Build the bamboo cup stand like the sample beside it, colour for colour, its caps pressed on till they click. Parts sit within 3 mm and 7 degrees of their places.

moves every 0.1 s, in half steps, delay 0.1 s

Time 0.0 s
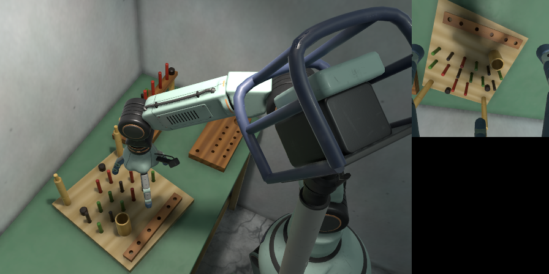C552 R468729390500600500429500429142t500418647i571541647m429541647e547633380

hold
R500492500
R498476501e500478500
R497462503e496456499
R496458505e494444498
R499474502500500500500e494454498
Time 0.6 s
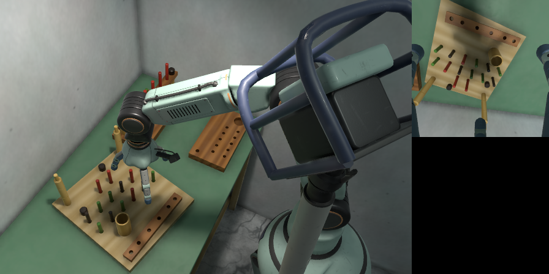C552 R467721390499600500429500429142t500418647i571541647m429541647e547626380

R503492497e496476499
hold
R505502495
R502496499500500500500
hold
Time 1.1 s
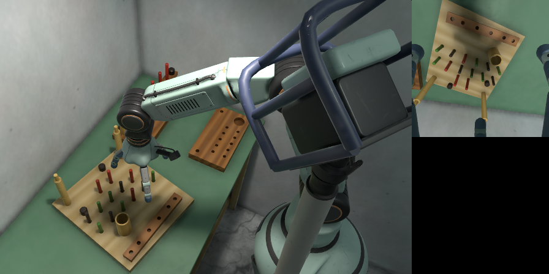C552 R468721389499600500429500429142t500418647i571541647m429541647e547623380

Rt500503500i497498500m503498500
R502506509t500512500i490494500m510494500
R507512521i490494500m510494500
R511524541500502500500t500510500i491495500m509495500
R514536560500506500500t500507499i491495499m509495499
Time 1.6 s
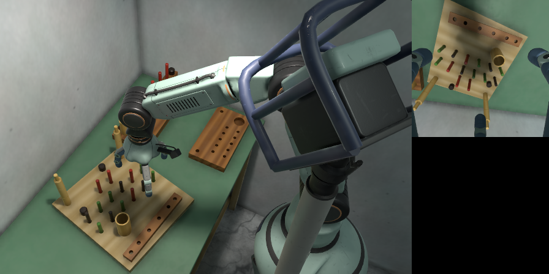C552 R469723395499600500429500430123t500430647i560535647m440535647e546623381

R518546576500510500500t500506500i491495500m509495500
R520552585500512500500t500505500i490495500m510495500
R523554588500516500500t500506500i490494500m510494500
R523556588501518498500t500507500i490494500m510494500
R521554587502516499500t500508500i490494500m510494500
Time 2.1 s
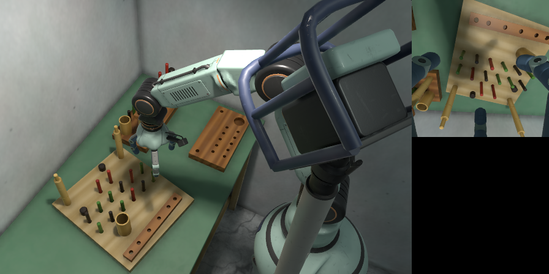C552 R474736415500600499421499438099t500438647i548528647m452528647e543626388

R521554587502514501500t500508500i490494500m510494500
R520552583502512501500t500508500i490494500m510494500
R519548574500508500500t500508500i490494500m510494500
R513536556500504500500t500508500i489494500m511494500
R509522536502502501500t500512500i489494500m511494500
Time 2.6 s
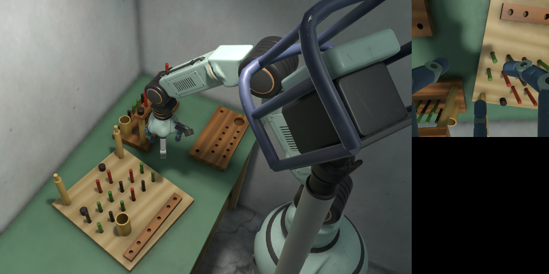C552 R479751438500600499415499447066t500452647i532518647m468518647e537634402

R505510518t500512500i489494500m511494500
Rt500512500i490494500m510494500
Rt500512500i495497500m505497500
Rt500512500i496498500m504498500
Rt500509500
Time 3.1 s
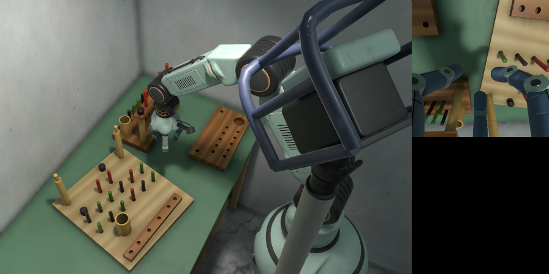C552 R480752440500600500415500447035t500470647i520512647m480512647e537635403

Rt500505498i490494496m510494496 B500500504
Rt500505500i499499500m501499500 B501500517
Rt500507498i493496497m507496497 B502500534
Rt500502501i504502502m496502502 B502500550
Rm497502501 B503500560
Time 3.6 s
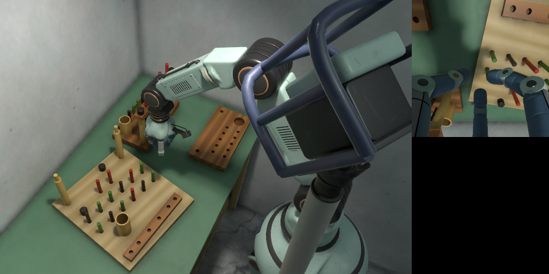C552 R474752431500600500420500440020t500480646i514508645m485508645e533635399

B503500565
B503500565
Ri501501500 B503500559
B503499547
B502499532
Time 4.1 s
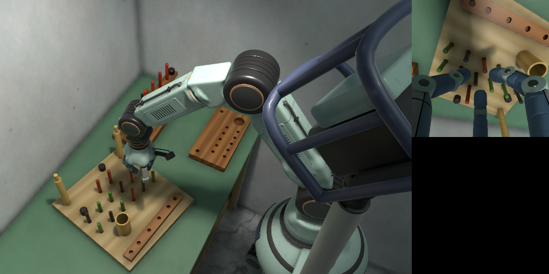C552 R463752408500600500434500425027t500478647i519511647m482511647e528635390

B500500514
hold
hold
hold
hold
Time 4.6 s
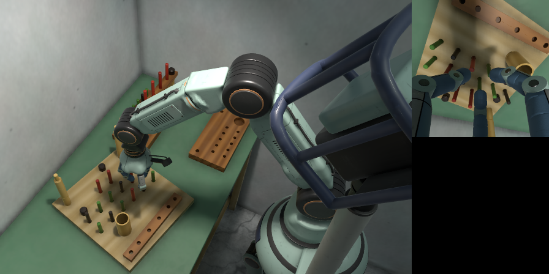C552 R461752403500600500437500422028t500478647i519511647m481511647e527635387

hold
hold
R499504510
R497510524500502500500
R496518543500504500500
R494522559500508500500
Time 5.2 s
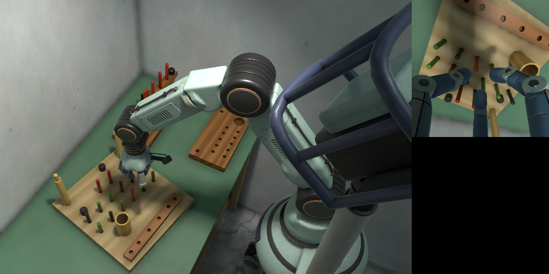C552 R461753407500600500437500423028t500478647i519511647m481511647e526636389

R494530573500514500500
R493536583502518501500
R494542586502516501500
R494544581500512500500
R495548567
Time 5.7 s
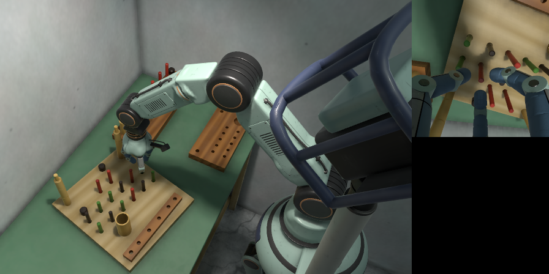C552 R460763428500600500427500431028t500478647i519511647m481511647e521644399

R497548549502502501500
R498540529
R499530512
R499516502
hold
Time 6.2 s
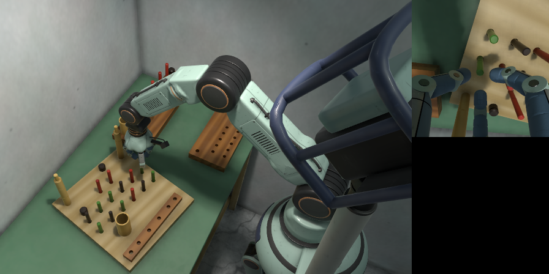C552 R459773437500600500426500433028t500478647i519511647m481511647e516653407

hold
R498522501t500505500i495497500m504497500
R498544501
R498546501t500505500m504497500
R498530501t500505500i495497500m505497500
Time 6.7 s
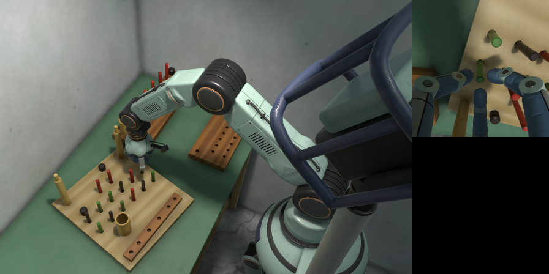C552 R458780438500600500426500433019t500482647i515509647m485508647e513658408

R500516500t500505500i495497500m505498500
Rt500505500i495497500m505498500
Rt500505500i495497500m505497500
Rt500502499i498499499m501499499
Rt500506497i491495495m508495495
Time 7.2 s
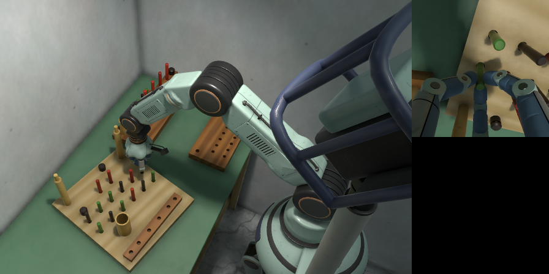C552 R458782438500600500426500433009t500488647i511506648m489506648e513659408

R500502500t500512493i484490489m516491489
Rt500516491i479488485m521488486
R500498500
R500486500
R502472501i481489487m519489487
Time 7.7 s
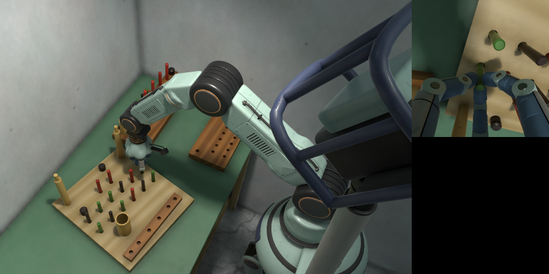C552 R458781438500600500426500433006t500489646i509505646m490505646e513658408

R510458507
R524450517
R550456535
R575468552
R587480560
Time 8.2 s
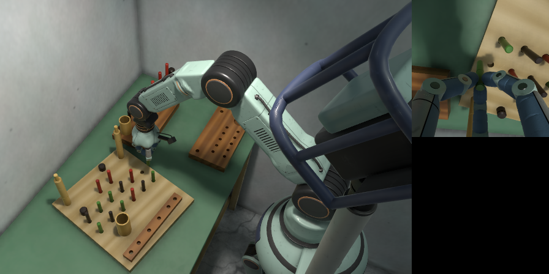C552 R469770445500600500426500433006t500489646i509505646m490505646e522649410

R588486562500502500500
R590490563
R590492563
R590496563
R592496564501502498500
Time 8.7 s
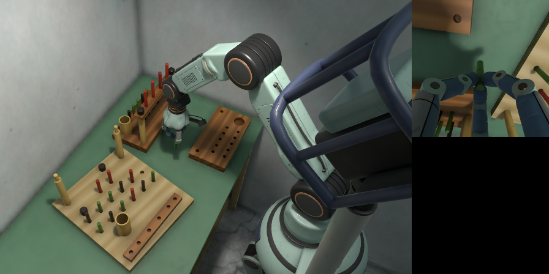C552 R493768462499600500426499433006t500489646i509505646m490505646e534643418

R592496564
R590494563500502500500
R590496563
R590498563501502498500
R592500564
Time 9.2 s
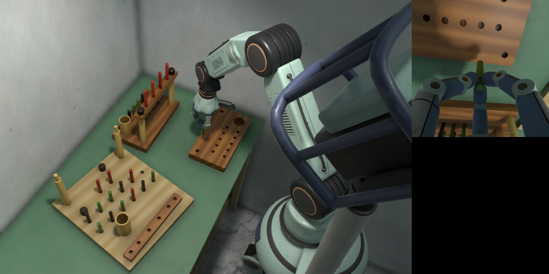C552 R515767477499600500424499434006t500489646i509505646m490505646e544641424

R591504561
R580516554
R566528546
R541532530
R519530514
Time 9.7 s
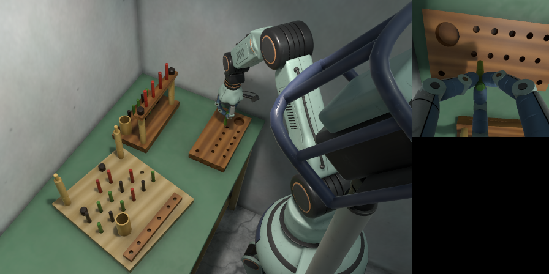C552 R537771492500600500424499435006t500489646i509505646m490505646e554645434

R505518504
hold
hold
hold
R500504500
R499508502
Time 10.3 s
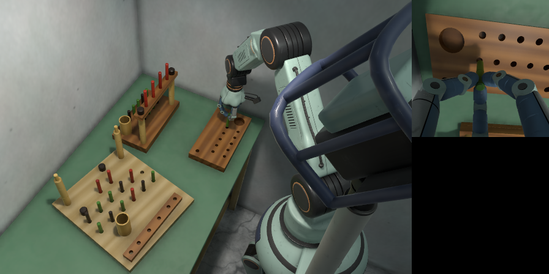C552 R538774493500600500424500435006t500489646i509505646m490505646e555647437

R501512502
R502512501
R500512500m520490487
R498512499
R498512499
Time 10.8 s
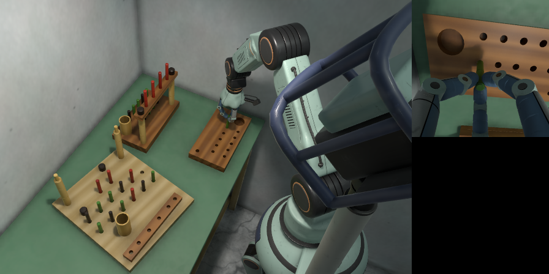C552 R538777493500600500424500435006t500489646i509505646m490506646e554649439

R500510500
R500510500501500498500
R500510500
R498512499
R498512499
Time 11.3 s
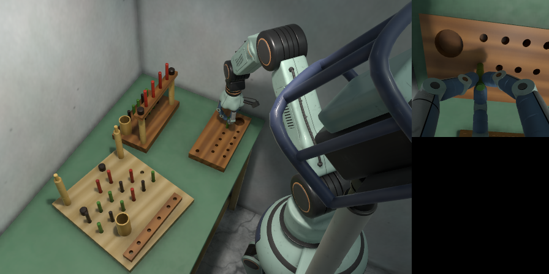C552 R538780493501600500424501435006t500489646i509505646m490506646e553651440

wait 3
R500500500t500511495i486492492m514492492
Rt500503499i496498498m504498498
Rt500499500i501501500m499501500
R500498500t500497500i503502500m497502500
R500486500t500495500i505503500m496503500
R496470499t500490500i509505500m492505500
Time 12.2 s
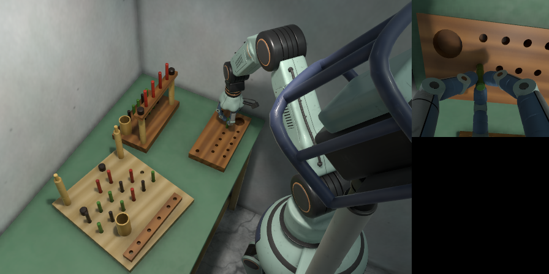C552 R538781493501600500424501435010t500487646i511507647m488507647e553651440

R484458489t500492500m493504500
R468454474499500498500t500495500i505503500m495502500
R446462456i502501500
R425472441500502500500
R417482435499508502500
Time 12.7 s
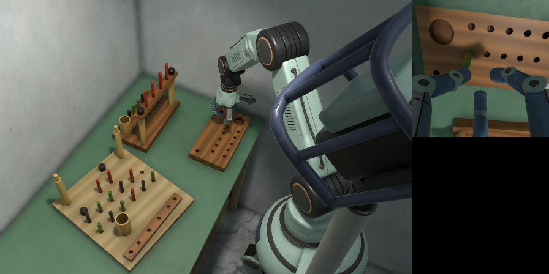C552 R529770486502600500424502435028t500478647i519511647m481511646e549643430

R415490434497514503500
R415496432495518503500
R415496432495520505500
R415496434495524505500
R415496434495528505500
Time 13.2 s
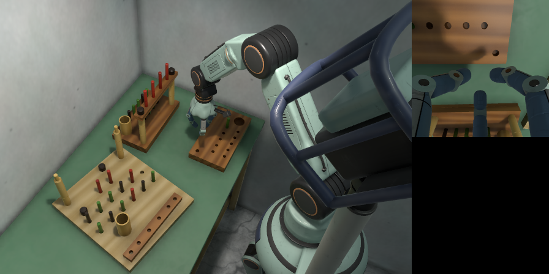C552 R506768468499600498415498447028t500478647i519511647m481511646e539641421

R413496432495530505500
R415496432492530506500
R417498435492530506500
R415498434493530504500
R415498434493528504500
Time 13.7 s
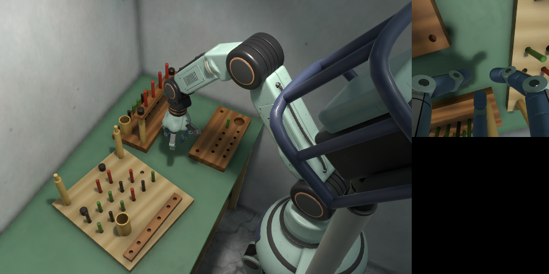C552 R482767449494600493404492473028t500478647i519511647m481511646e530643413

R415498432493526504500
R415500432493522502500
R415500432495518503500
R417504435495512503500
R417510435498508501500
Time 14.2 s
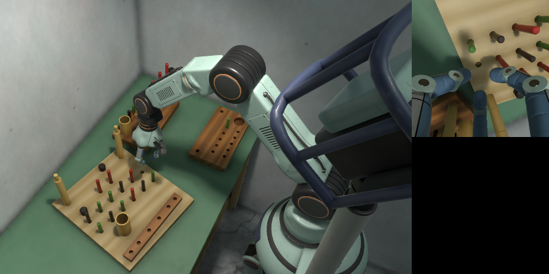C552 R459767431490599489401490494028t500478647i519511647m481511646e520648405

R425524441498504501500
R439534452
R463536471499500502500
R483530487
R495518495
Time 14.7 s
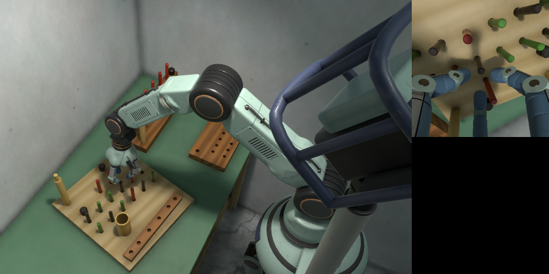C552 R443774418490599488401490497028t500478647i519511647m481511646e511657401

hold
hold
hold
R502518501t500505500i495497500m504498500
R502534501
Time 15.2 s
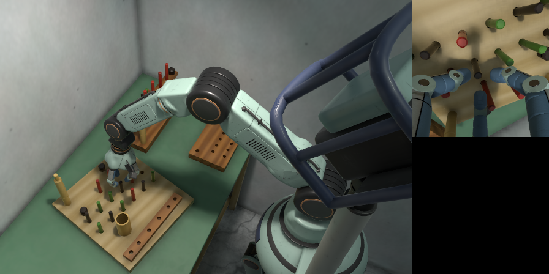C552 R443776418489599488401489497028t500478647i519511647m481511646e510657401

R500534500t500505500m504498500
R499522502t500505500i495497500m504498500
R500512500t500505500i495497500m504498500
R500504500t500505500i495497500m504498500
Rt500505500i495497500m504498500
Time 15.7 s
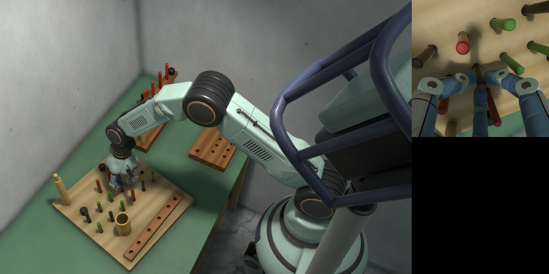C552 R443782418489599488401489497011t500487647i511507647m487507647e508661402

Rt500505500i495497500m504498500
Rt500503498i495497497m504498498
Rt500508495i487493492m512493493
Rt500514491i481489485m519489487
R500498500t500515491i480488485m520488486
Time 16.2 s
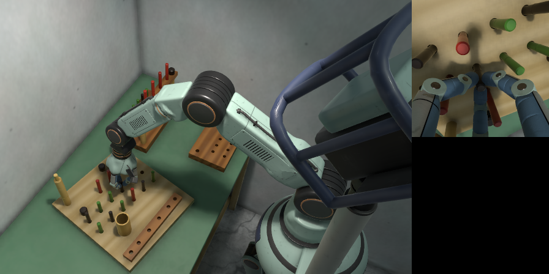C552 R443782418489599488401489497006t500489646i509505647m489506646e508661402

R500486500i481489486m519489487
R502470501
R508450500
R518436501
R540426507
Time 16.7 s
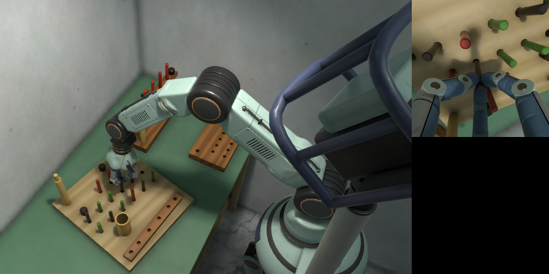C552 R444774418489599488401489497006t500490646i508505646m489506646e511657401

R562422517
R576434534
R581454550501500498500
R586474564
R586490570
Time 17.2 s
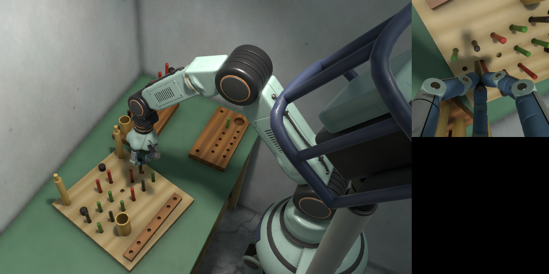C552 R465757429489599489401489497006t500490646i508505646m489506646e528639403

R586500572
R586506572501498498500
R586510570503498497500
R586510570
R586510572
